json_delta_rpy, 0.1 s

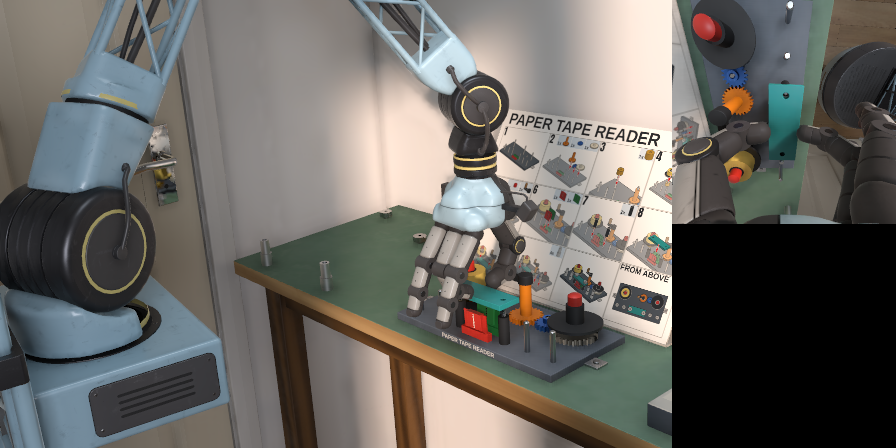R 616 17 80, -2 -1 -100, -99 -15 2, 32, tips 0 -29 158, 30 101 173, 0 26 160, -30 100 174. Base. Camera -125 -1006 621, 43 85 -32, 87 -48 -9

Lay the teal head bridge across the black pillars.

{"arm": {"position": {"x": 0.5, "y": 0.5, "z": -2.0}, "grip": 0.11}}
